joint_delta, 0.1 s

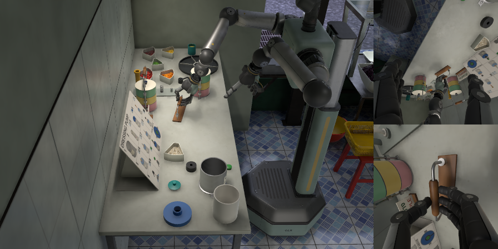R joints 103 3 -123 80 -59 -10 -3, 673 -22 892, 46 -7 -88, -87 13 -47, 11, tips 0 -16 144, 23 13 146, 0 12 146, -23 12 146. L joints 137 74 -101 143 -79 25 15, 394 239 1117, 27 -28 -92, 86 51 10, 126, tips 0 76 145, 23 -74 147, 0 -74 146, -23 -74 147. Torso joints 721. Base. Camera 650 1725 2086, -1 -79 -62, -100 0 1

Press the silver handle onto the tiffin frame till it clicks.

R544538523553470518504489t500527486i500485494m500486494r500484494 L500500500501500500501500t500500500i500500500m500500500r500500500 B500500500
